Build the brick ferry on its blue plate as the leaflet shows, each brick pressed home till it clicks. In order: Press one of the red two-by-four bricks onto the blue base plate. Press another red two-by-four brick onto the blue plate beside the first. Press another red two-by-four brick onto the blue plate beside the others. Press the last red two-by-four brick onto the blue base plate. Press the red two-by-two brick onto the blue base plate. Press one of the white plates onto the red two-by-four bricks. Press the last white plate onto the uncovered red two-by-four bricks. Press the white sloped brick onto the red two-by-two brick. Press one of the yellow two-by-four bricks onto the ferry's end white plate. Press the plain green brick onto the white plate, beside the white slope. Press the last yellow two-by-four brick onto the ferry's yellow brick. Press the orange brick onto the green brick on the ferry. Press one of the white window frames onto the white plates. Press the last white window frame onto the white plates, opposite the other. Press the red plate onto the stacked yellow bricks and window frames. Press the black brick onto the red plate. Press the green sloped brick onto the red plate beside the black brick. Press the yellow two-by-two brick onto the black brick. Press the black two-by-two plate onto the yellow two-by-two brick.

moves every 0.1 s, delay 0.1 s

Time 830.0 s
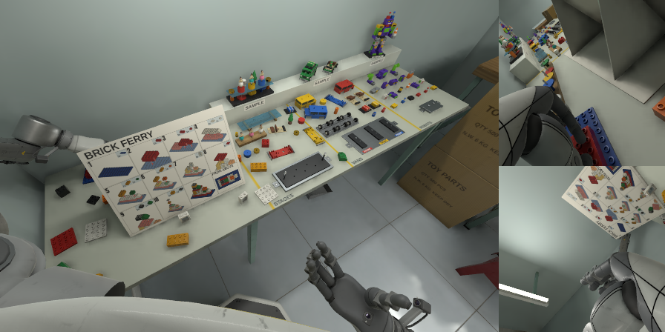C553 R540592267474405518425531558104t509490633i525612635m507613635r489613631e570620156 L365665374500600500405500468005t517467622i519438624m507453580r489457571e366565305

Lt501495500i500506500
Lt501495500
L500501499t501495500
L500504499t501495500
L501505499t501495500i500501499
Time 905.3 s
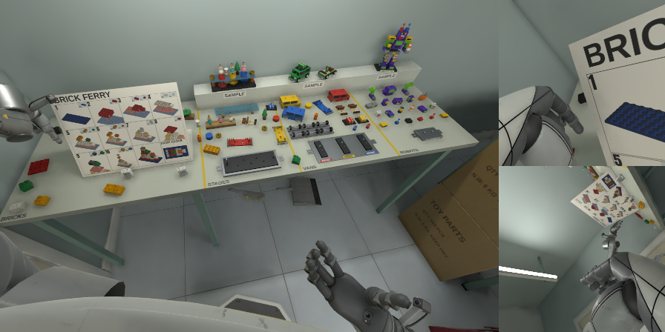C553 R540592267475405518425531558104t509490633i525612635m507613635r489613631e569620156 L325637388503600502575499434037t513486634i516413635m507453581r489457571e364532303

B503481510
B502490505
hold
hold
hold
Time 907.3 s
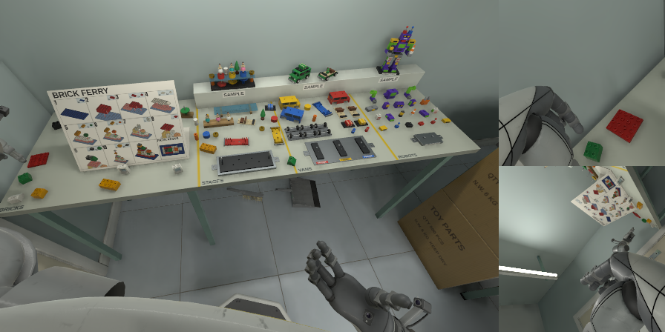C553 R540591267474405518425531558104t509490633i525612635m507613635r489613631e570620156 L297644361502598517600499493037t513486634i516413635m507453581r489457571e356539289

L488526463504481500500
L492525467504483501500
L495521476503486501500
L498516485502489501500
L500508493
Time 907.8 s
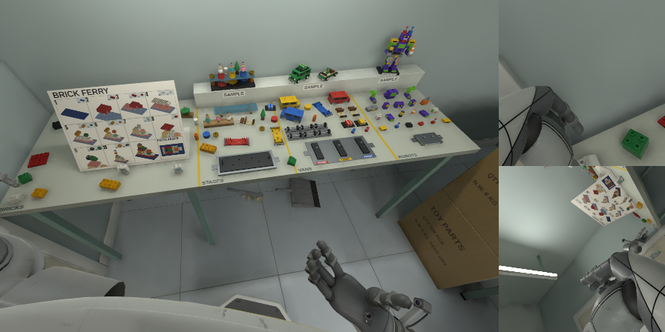C553 R540591267474405517425531558104t509490633i525612635m507613635r489613631e570620156 L291658345494597524597500524037t513486634i516413635m507453581r489457571e355546288

L501502497500498500500
hold
hold
L501509498i500502500
L501520497499500501500t501496500i500505500
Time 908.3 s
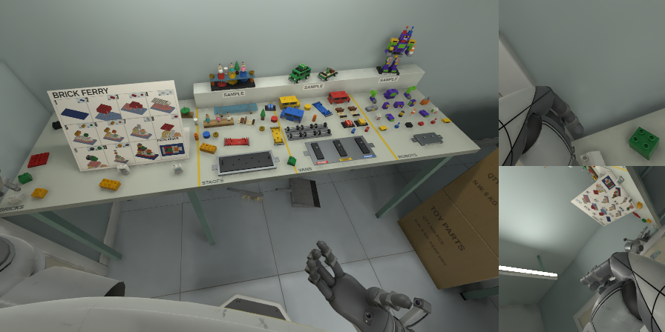C553 R540592267474405518425531558104t509490633i525612635m507613635r489613631e570620156 L291660344493597524596500528037t513486634i516413635m507453581r489457571e355548289

L501523498
L500518499i500505500
L501509499t501498500i500505500
Lt500498500i500505500
L501498499t501497500i500505500
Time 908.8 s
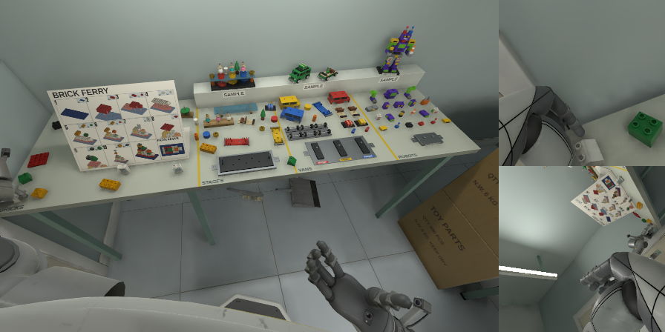C553 R540591267474405518425531558104t509490633i525612635m507613635r489613631e570620156 L291670343493597523596500528029t513481634i516420635m507453581r489457571e357555291

Lt501497500i500505500
Lt501496500i500505500e498504496
Lt501496500i500505500
Lt501496500i500505500
Lt501497500i500505500
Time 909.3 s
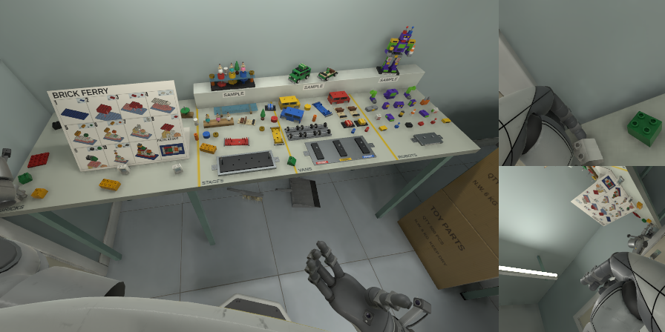C553 R540592267474405518425531558104t509490633i525612635m507613635r489613631e570620156 L291670343493597523596501528020t514476634i517427635m507453581r489457571e356556290

Lt501497500i500505500
Lt500499500i500502499
Lt501486497i502514495m500500498r500500499
Lt502472491i504526489m500500496r500500497
Lt504462486i506534484
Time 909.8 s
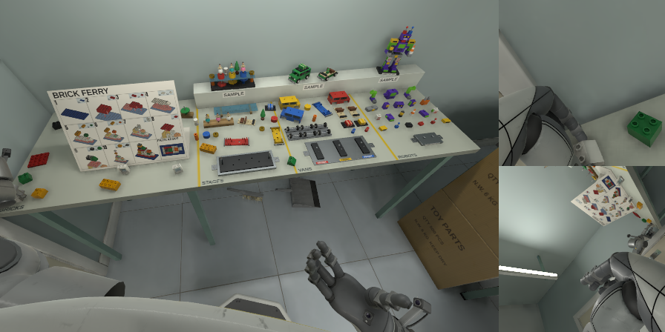C553 R540592267474405518425531558104t509490633i525612635m507613635r489613631e570620156 L291670343493597523596501528016t514475634i517432635m507453580r489457570e356556290

Lt504463487m500500497r500500497
L501497499t504464486m500500497r500500497
L501489499t503464486m500500497r500500497
L501480500t504464486i506534484m500500497r500500497
L502471503500505500500t503464486m500500497r500499497
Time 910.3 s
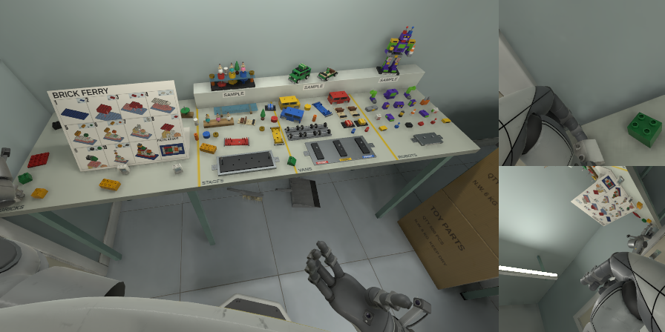C553 R540592267474405518425531558104t509490633i525612635m507613635r489613631e570620156 L291667343492597523596501528014t515473634i517432635m507453574r489456565e355552288

L504465509501511500500t503465486m500500497r500499497
L510467518501518500500t504465487m500500497r500499497
L516472527500523500500t504465487m500500497r500499498
L521478531500525500500t504465487m500499497
L523484531500524500500t504464486r500498499
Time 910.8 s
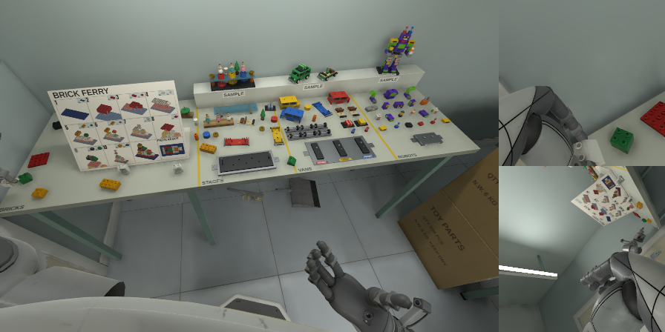C553 R540592267474405517425531559104t509490633i525612635m507613635r489613631e570620156 L296651353499597525600501499014t515473634i517432635m507453570r489455561e353541283

L524489528501522499500t504464486
L521492522501518499500t504464486
L513495511500510500500t504464486
Lt504464486
L501498500501501499500t504464486
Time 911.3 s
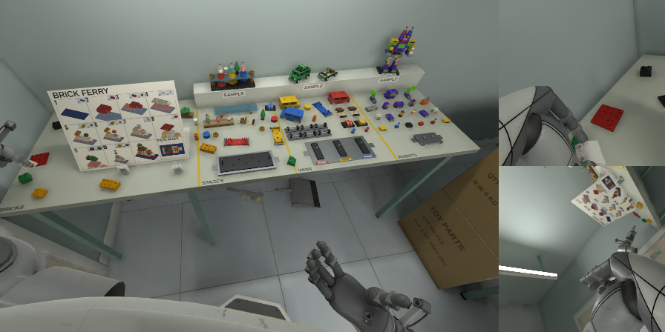C553 R540592267474405517425531558104t509490633i525612635m507613635r489613631e570620156 L306647364507597523595501469015t515473634i517432635m507452568r489453560e353540282

L500499499t504464486
Lt504464486
Lt504464486
Lt504464486 B500505497
Lt504464486 B499513493
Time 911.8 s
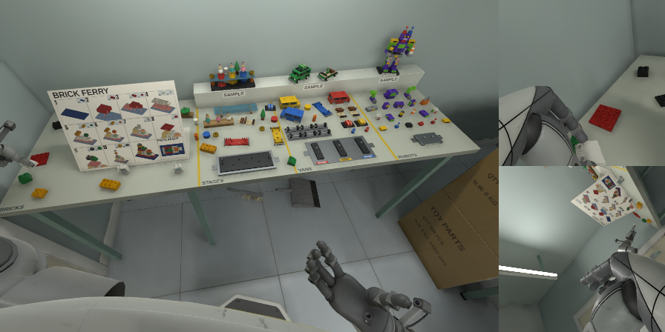C553 R540592267474405518425531558104t509490633i525612635m507613635r489613631e569620156 L306647364508597524595500468015t515473634i517432635m507452568r489453560e352541283

Lt504464486 B498522488
Lt504464486 B498530483
L498501499500500500500t504464486 B498538478
Lt504464486 B497544474
Lt504464486 B497550470
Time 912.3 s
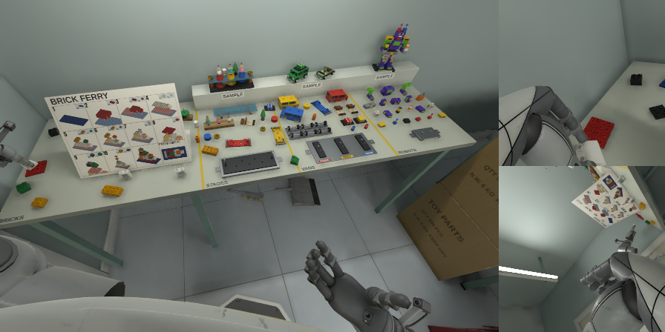C553 R540592267474405517425531558104t509490633i525612635m507613635r489613631e566620156 L305647364507597524595501468015t515473634i517432635m507452568r489453560e351541284

Lt504464486 B497555468
Lt504464486 B497558466
Lt504464486 B497559465
Lt504464486 B497560465
L502498500t504464486 B497559466
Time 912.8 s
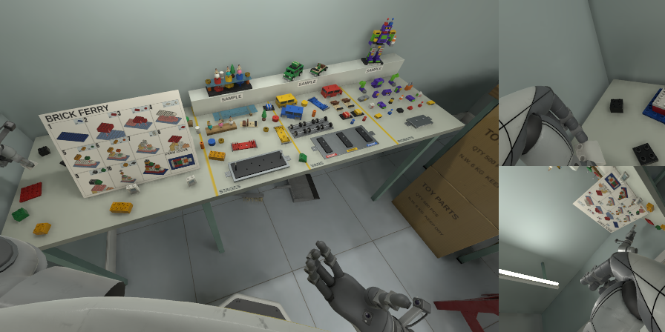C553 R540592267474405517425531558104t509490633i525612635m507613635r489613631e566620155 L306647364508597524595500468015t515473634i517432635m507452568r489453560e351541285

Lt504464486 B497557467
Lt504464486 B497553469
Lt504464486 B497548472
Lt504464486 B497543475
Lt504464486 B497536479
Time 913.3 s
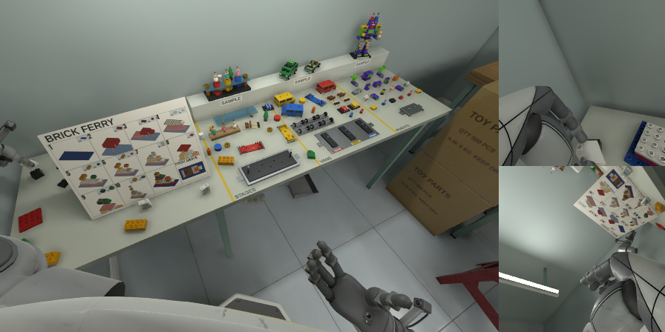C553 R541592267474405518425531558104t509490633i525612635m507613635r489613631e571620156 L306648364508597524595500468015t515473634i517432635m507452568r489453560e354541282

Lt504464486 B498527484
Lt504464486 B499518489
Lt504464486 B499510494
Lt504464486
Lt504464486
